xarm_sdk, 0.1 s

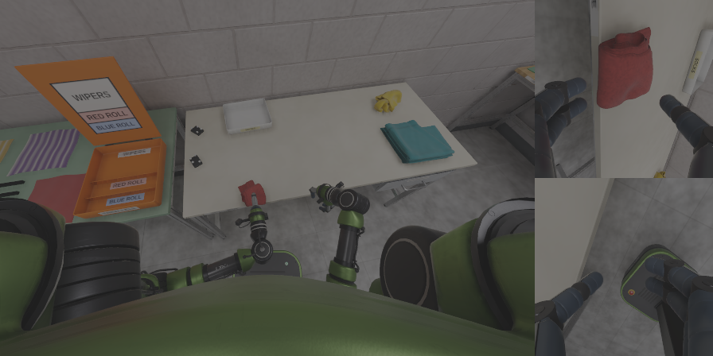R 381 -230 882, 14 2 -99, -75 -65 -12, 43, tips 0 -30 145, 12 29 147, -12 29 147. L 365 55 882, 71 13 -69, 68 12 72, 76, tips 0 47 146, 12 -46 147, -12 -46 146. Base. Head 0 62. Camera 95 0 1645, 47 0 -88, 0 -100 0
right.set_servo_cartesian([381.3, -230.5, 881.8, -173.3, -4.2, -49.9])
right.set_gripper_position(287)
right.move_thumb(0.0, -30.5, 145.2)
right.move_index(11.5, 29.1, 146.9)
right.move_middle(-11.5, 29.2, 146.8)
left.set_servo_cartesian([364.9, 54.6, 882.2, 134.0, -0.2, 100.0])
left.set_gripper_position(509)
left.move_thumb(0.0, 46.6, 145.8)
left.move_index(11.5, -46.0, 146.8)
left.move_middle(-11.5, -46.1, 146.5)
base.move(0.0, 0.0, 0.0)
head.move(0.0, 62.0)

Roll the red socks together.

right.set_servo_cartesian([381.5, -230.7, 881.7, -173.3, -4.2, -49.9])
right.set_gripper_position(283)
right.move_thumb(0.0, -30.7, 145.1)
right.move_index(11.5, 28.6, 147.4)
right.move_middle(-11.5, 28.5, 146.1)
left.set_servo_cartesian([355.7, 52.8, 863.4, 123.5, 0.1, 100.0])
left.set_gripper_position(512)
left.move_thumb(0.0, 46.8, 145.8)
left.move_index(11.5, -46.3, 146.8)
left.move_middle(-11.5, -46.4, 146.5)
base.move(-0.2, 0.0, 0.0)
